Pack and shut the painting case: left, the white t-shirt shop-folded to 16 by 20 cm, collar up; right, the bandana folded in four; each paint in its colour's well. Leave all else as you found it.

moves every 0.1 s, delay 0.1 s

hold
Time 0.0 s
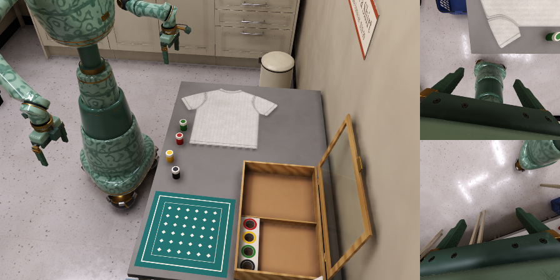C547 R362765481500600500535500594110e318665519 L455769636500600500464500407110e403723686

Le504500504
Le509499509
R500499501 Le512499512
hold
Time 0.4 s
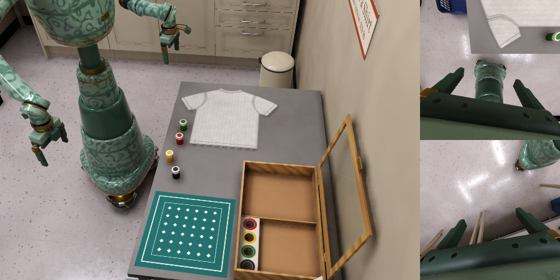C547 R362765481500600500535500594110e318665519 L455769636501600500464500407110e405723688

hold
hold
hold
B501499500
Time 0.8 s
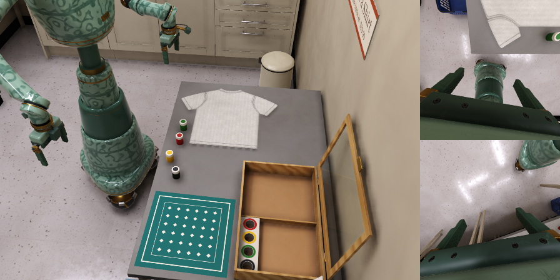C547 R362765481500600500535500594110e318665519 L455769636500600500464500407110e406723690

B503497501
B507495503
B510493505
B513491506
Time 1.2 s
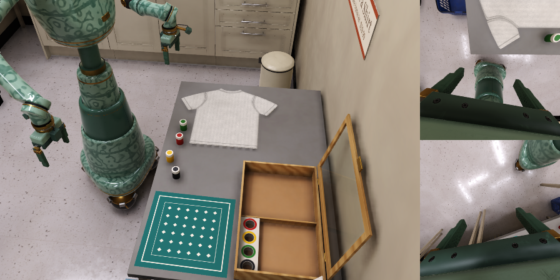C547 R364765480501600500535500594110e319665518 L456769635501600500465500406110e407723688

B516489507
B519486508
B521484509
B523483510
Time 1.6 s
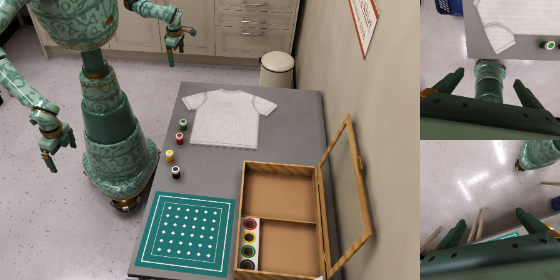C547 R373765472500600500532500595110e327665510 L462769629500600500467500406110e411723682

B526481511
B528480512
B530479513
B531478513
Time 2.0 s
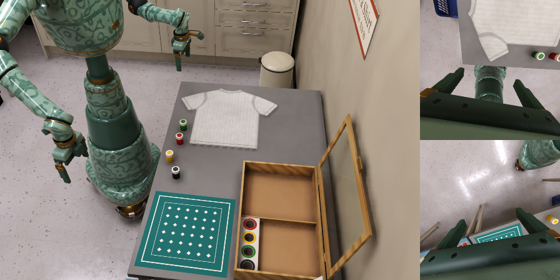C547 R387765461500600500529500596110e339665498 L471769621500600500470500404110e418723673

B532477514
B533476514
B534476514
B534475514
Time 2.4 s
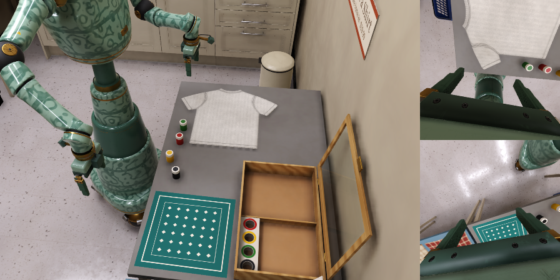C547 R405765448500600500525500597110e355665483 L482769612500600500474500403110e427723661

B534476515
B534476515
B533476514
B532477513
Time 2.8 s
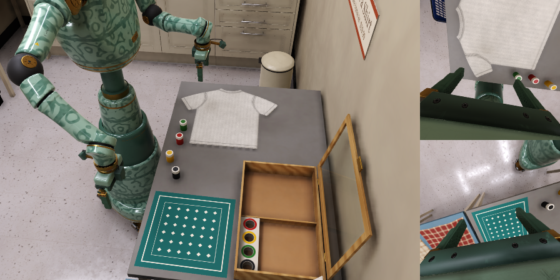C547 R425765436500600500521500598110e373665468 L494769602500600500479500402110e437723650

B531478513
B529479513
B527480512
B525482511
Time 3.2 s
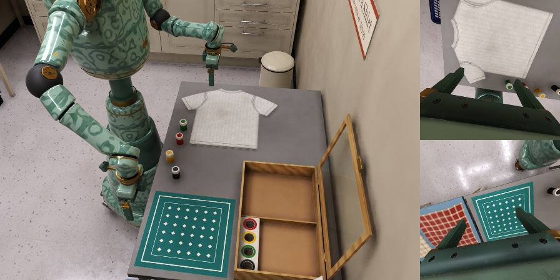C547 R442765425500600500517500599110e390665455 L505769594500600500483500402110e446723639

L499499501 B523483510
B520485509
B518487507
B515489506
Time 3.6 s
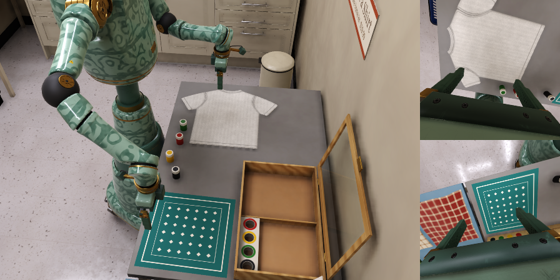C547 R456765418500600500514500599110e403665446 L513769589500600500486500401110e453723631

B512491505
B509493504
B506496503
hold
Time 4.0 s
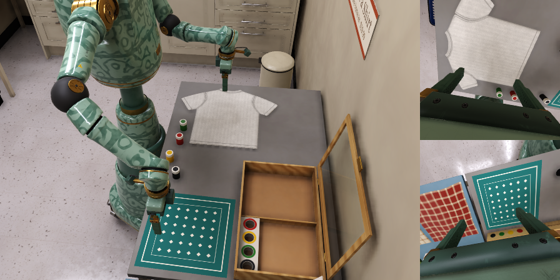C547 R462765414500600500513500599110e410665441 L518769586500600500487500401110e457723627

hold
hold
hold
hold
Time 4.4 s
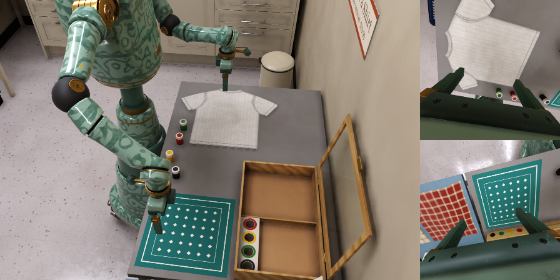C547 R463765414501600500512500599110e411665441 L517769586500600500487500401110e458723627

R501499506 L499499501500501500500
R501498513500500500495 L496498503500503500495
R501497520 L493497505500504500500
R502497526500500500496 L491496506500505500492
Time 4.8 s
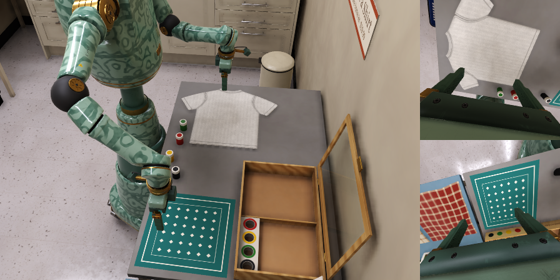C547 R463764418500600500512500599105e410664441 L517768587500600500484500401105e457723627

R503497533 L490495507500507500500
R504496539500500500494 L488494508500508500495
R505495545 L486493510500509500500
R506494550501500501494 L484493511500510500494
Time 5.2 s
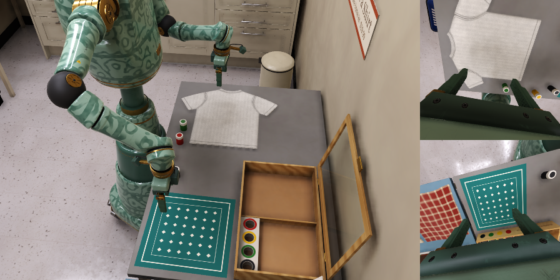C547 R465763433501600499513500599095e410660440 L512766590501600500474500403096e453725630

R506494552 L484493512500511501500
R506494553500500500494 L484492511500511501494
R506495552 L484492510501511500500
R506495551501500500494 L484493511501511500494
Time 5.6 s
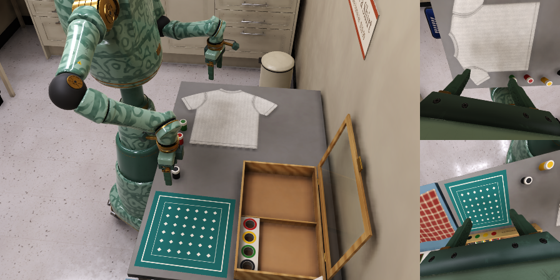C547 R468760456501600499512501599083e410662440 L505763595501600499458500409084e447727633

R506495552 L484493511500510501500
R506494552500500501494 L484492511500510501494
R506494552 L484492511500511500500e486502507
R506495552501499500494 L484493511500511500495
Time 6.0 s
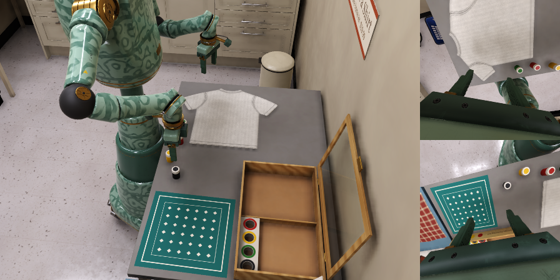C547 R471758478500600499513501599071e413672442 L498759600500600500444500417072e440729635

R506495552 L484493511500511500500e488502509
R506495552500500500494 L485492511500511500494e507497537
R506495552 L484492511501511501500e517493551
R507494552500500501494 L484493513501510501494e514491544
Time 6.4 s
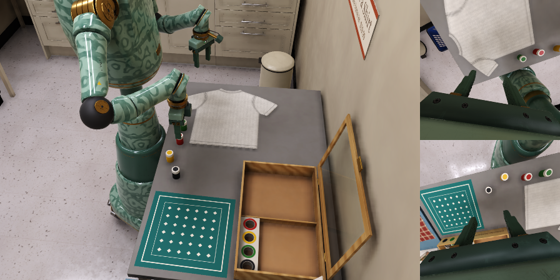C547 R474755501501600500512500599059e421687448 L491756604501600500431501428061e437729644

R507494552 L484493511500510501500e510490537
R506495551500500500494 L483493510500511501494e509489534
R506495551 L483493511500511501500e507488532
R506495550500500500496 L484493511500510501496e507488529
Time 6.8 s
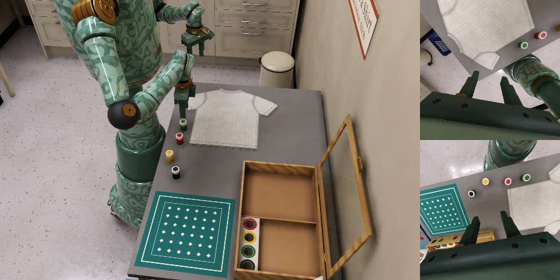C547 R477753524500600500512500599047e435700461 L484753609501600500420501440049e442725661

R506495547 L486493510500510501500e507487526
R506495541500500500497 L487494509500509500497e507488523
R504496534 L489494507500507500500e505490519
R503497528 L491495506500506501500e503492514
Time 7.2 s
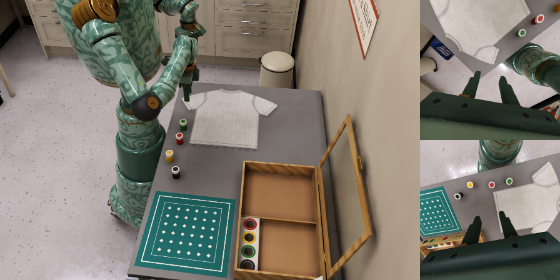C547 R480751544500600499512501599040e449707476 L478750614501600501412501452042e445720673

R502497521 L493497504500504501500e503493511
R502498514 L495498502500503500500e503494509
R501499507 Le503497505
R500500502500500500497 L499499500
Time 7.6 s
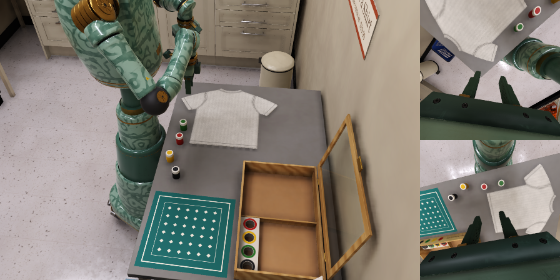C547 R481750552500600500512500599040e455708484 L475749615501600500409501458042e446716678

R499500500500500500497
hold
hold
hold
R500501499e503497497 L500501500e502499502
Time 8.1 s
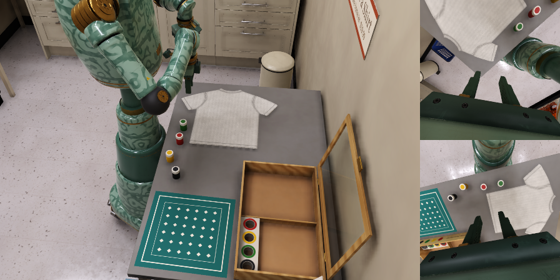C547 R480750552500600500512500599037e456708485 L475749615500600501409501458042e447716678

R500504499e508495495 L500504500e510496508
R500508500e511497494 L500509500e517496512
R500513500e511502494 L500514500e518500511
R500518500e510506495 L500518501e516505510
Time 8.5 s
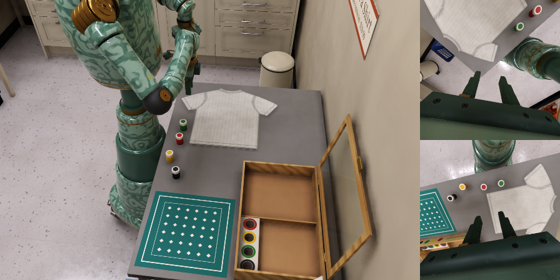C547 R480752552500600500512500599037e459707483 L475751615500600501409501458042e450715681

R500522500e509510495 L500521500e514508508
R500525500e507512496 L500525500e510511507
R500523499e506513497 L500523500e508512505
R499519500e506514497 L500519500e508513504
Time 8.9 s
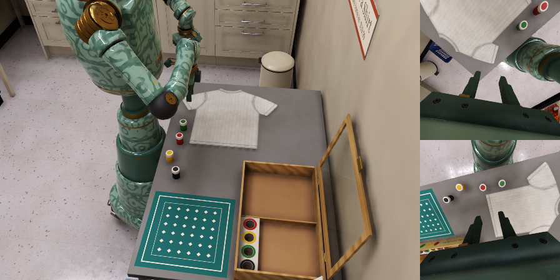C547 R481761552500600500512500599037e462711481 L475760615500600501409501458042e456718684

R499518500e506514498 L499518500e508514503
R500520500e506515498 L499520500e507515503
R500521500e505515498 L500521500e506515503
R500519500e505515498 L500520500e506515502
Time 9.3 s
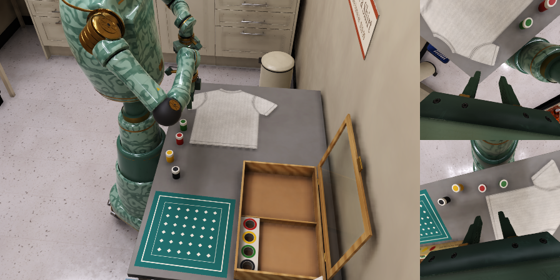C547 R480770552500600500512500599037e465717480 L475769615500600501409501458042e460725685

R500518500e505515498 L500518500e506515502
R500518500e505515499 L500517500e506515502
R500518500e505515499 L500518500e506516502
R499518500500500501500e506516499 L500518500e506516502
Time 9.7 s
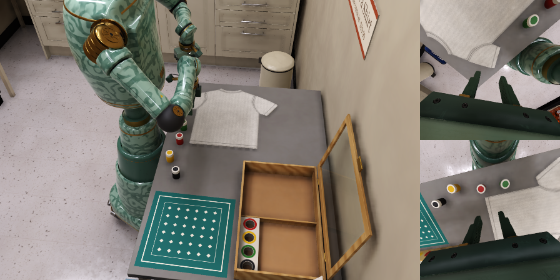C547 R481779552500600500512500599037e467724480 L475778615500600501409500458042e462731686

R500520500e506517499 L499520499e506517502
R500520500e506517499 L500520499e506517501
R500520500e506516499 L500520500500500501500e505517502
R499519500e506516499 L499519500e505517502
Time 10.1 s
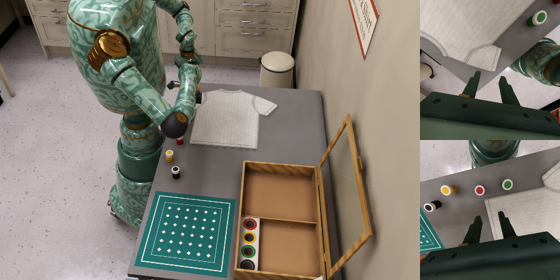C547 R481788552499600500512500599037e470731480 L475787615500600501409501458042e465739687

R499519500e506517499 L499519500e505517502
R500519500e506516499 L500519500e505517502
R500518500e506515499 L500518500e506516501
R500517500e507515499 L500517500e506516501
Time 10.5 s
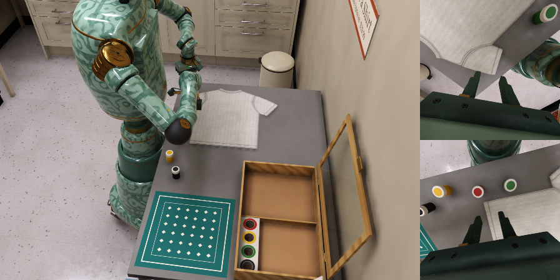C547 R480796552499600500512500599037e472738479 L475795615499600500409500458042e467746687

R500519500e507516499 L500519500e506517501
R499519500e507516499 L500519500e506517501
R500519500e508515499 L500519500e506517501
R500518500e509514499 L499518500e508516501
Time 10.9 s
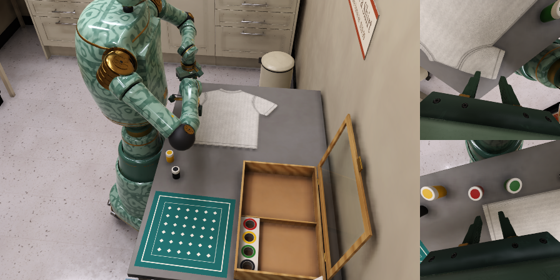C547 R480805552499600500512500599037e475745479 L475804615499600501409500458042e470753687

R499516500e510513499 L500516500e515511501
R499512500500501500500e511510499 L500512499e522504501
R500507500e510503500 L500508499e522495500
Re506498500 Le516491500
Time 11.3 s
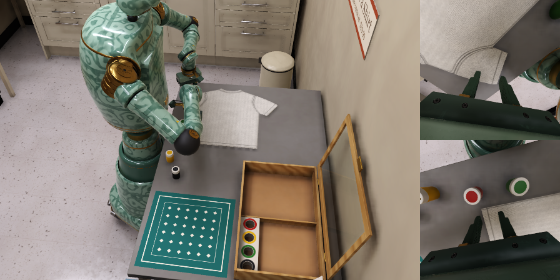C547 R480812552500600500512500599037e479751479 L475811615500600500409500458042e476758687

hold
hold
L500501500500500500500
hold
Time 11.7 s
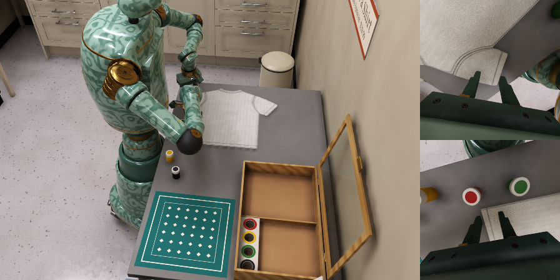C547 R480812552500600500512500599037e481750479 L475811615500600501409500458042e480756687

hold
R500503500 L499503500
R500507501 L499507501
R500510502 L499510501
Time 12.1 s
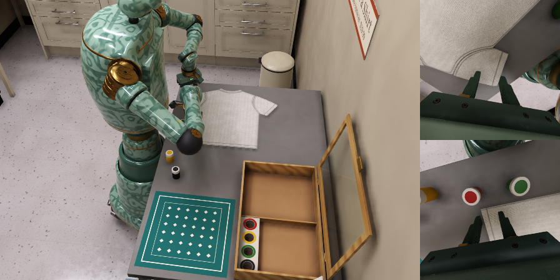C547 R480813552500600500512500599037e481750479 L475812615500600501409500458042e480756687

R499512502500499499500 L499511502
R499513502 L499511502499500499500
R500512502 L500511502
R500510502 L499510501
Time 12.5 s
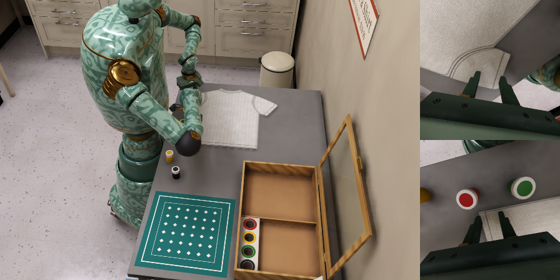C547 R481818553500600500512500599037e479753480 L475817616500600500409500458042e477758688

R500507502 L499507501
L500503500
R500501500 L500501500
hold
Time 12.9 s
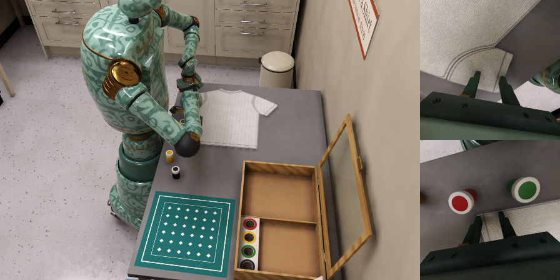C547 R481821554500600500512500599037e479755481 L475820616501600500409500458042e476758689

hold
hold
R499501500 L500501500
R499502500 L500502500
R500502500 L499502500
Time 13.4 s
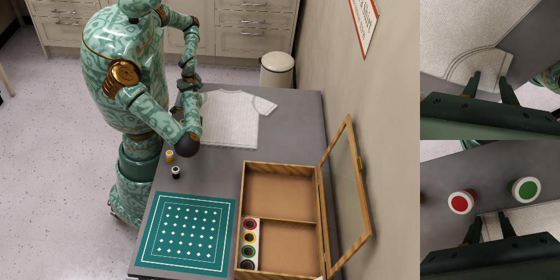C547 R481821554500600500512500599037e478756481 L475820616501600500409500458042e475759689

R500502500 L499502500
L500502500
L500502500
L500502500
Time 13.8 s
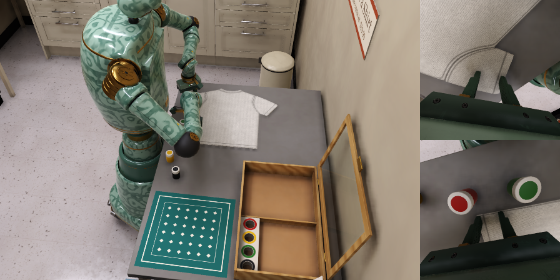C547 R481821554500600500512500599037e478756481 L475821616500600500409500458042e475759689

L500502500500500500497
L500502500
L501502500
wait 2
R500503500500500500494 L501502500500500500494
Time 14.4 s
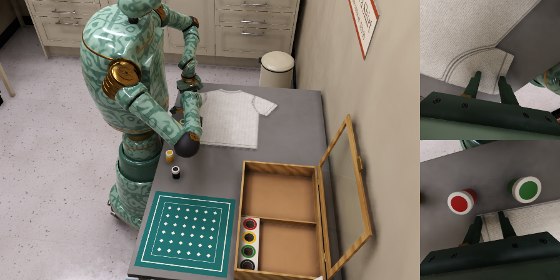C547 R481821554501600500512500599037e478756481 L475822616500600500409500458039e475759689

R500502501 L502502501
R500502502500500500494 L503502502500500500494
R500502503 L504502502
R500502503500500501495 L504502502500500499494
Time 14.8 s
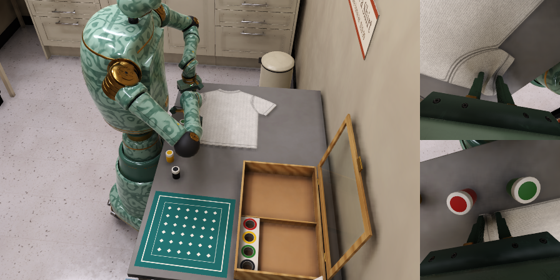C547 R481821554501600500512500599025e479756482 L475822616500600499409500458027e475759689

R500502504 L504502502
R500502504500500500495 L503502502500500500495
R500502504 L503502502
R500502503500500500495 L504502502501500500494
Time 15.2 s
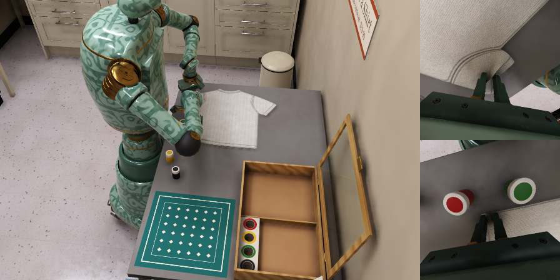C547 R481821555501600500512500599015e479756483 L476822617500600499409500458017e475758689

R500502503 L504502502
R500502503500500500496 L503502502500500499496
R500502504 L504502503
R500502503
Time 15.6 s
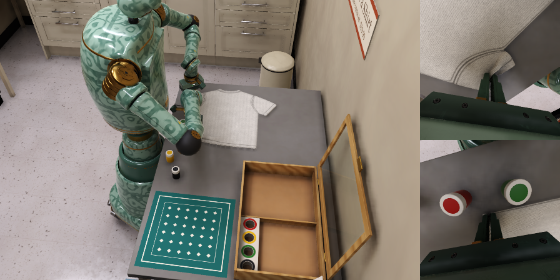C547 R481821557501600500512500599005e480756484 L478822617500600499409500458006e475757690

R500502502 L502502502
hold
R500502501
L501502501
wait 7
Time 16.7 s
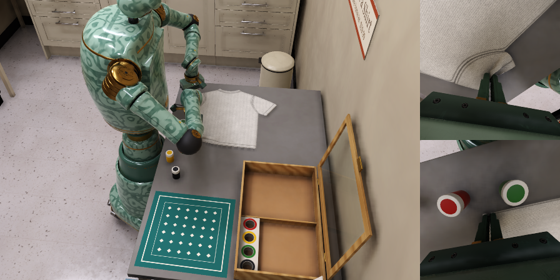C547 R481821557501600500512500599005e480756485 L478822618500600499409500458006e475757690

hold
hold
L501503501
hold
L501502501
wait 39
R501498500501500503500 L503495500501500503500
R503494500501500506500 L505488500501500505500
R505491500501500508495 L507484499501499505500
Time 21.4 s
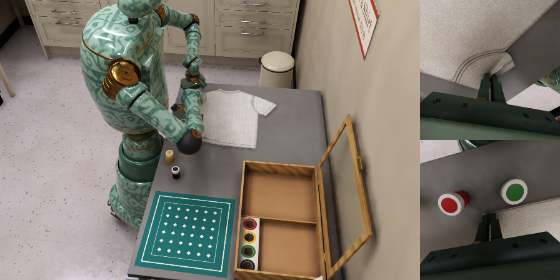C547 R481821557498600500512500599005e480756485 L479820618498600500409498458005e476757690

R505489500501500508500 L507483499501499506495
R505489499501500507500 L509483498500500506500
R506490499501500507500 L511484498500500506500
R508490499501500507500 L511485499501500506500
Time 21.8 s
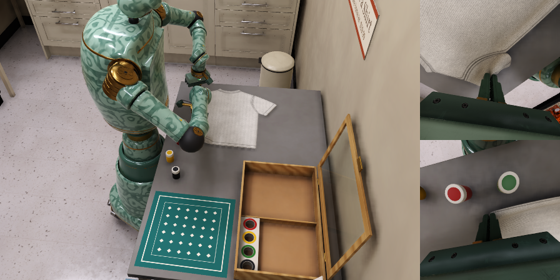C547 R484816557487599502512500599003e482752484 L483813617489599501410491457004e481752689

R508491499501500507500 L512486499501500506500
R509492499500500507500 L513487498501500506500
R509492499500500507500 L514488498500500506500
R509493499501500507500 L516489498500500506500
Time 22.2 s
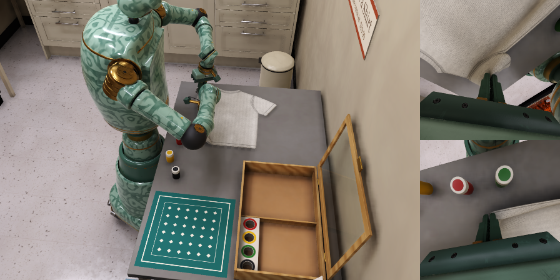C547 R487813557476597502512500599003e484749484 L489807617480598502411483457004e486748687

R510494499501500507500 L516490498501500505500
R510495499501500507500 L516492498501500505500
R511495499501500507500 L517494498500500506500
R511496498501500507500 L518496498500500506500
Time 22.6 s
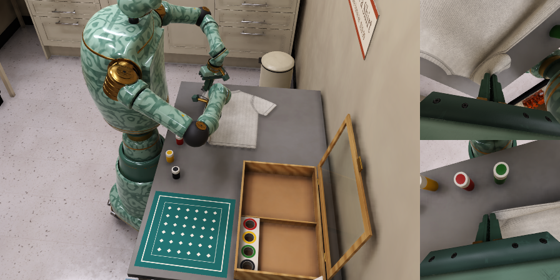C547 R492810556465594504512500599003e486747486 L496803616472596503413476457004e491745685

R511497499501500507500 L518497498501500505500
R511499499501500506500 L518498498501500505500
R510500499501500506500 L516499498500500505500
R506500499 L510500499500500503500
